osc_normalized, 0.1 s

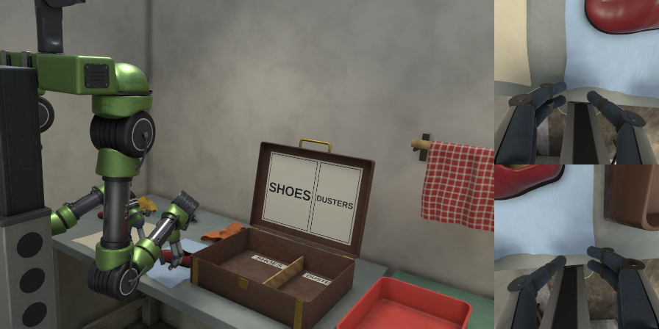R 360 -97 854, -1 0 -100, 0 -100 0, 30, tips 0 -24 145, 12 24 146, -12 23 146. L 364 82 854, 0 0 -100, 0 -100 0, 30, tips 0 24 146, 12 -23 147, -12 -23 147. Base. Camera -603 -1075 1532, 80 56 -23, 58 -81 5

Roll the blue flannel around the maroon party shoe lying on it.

[-0.010, -0.003, -0.024, 0.000, 0.000, 0.000, 0.51, 0.000, 0.000, 0.000, 0.000, 0.000, 0.000, 0.000, 0.000, 0.000, -0.004, -0.001, -0.021, 0.000, 0.000, 0.000, 0.52, 0.000, 0.000, 0.000, 0.000, 0.000, 0.000, 0.000, 0.000, 0.000, 0.000, 0.000, 0.000]
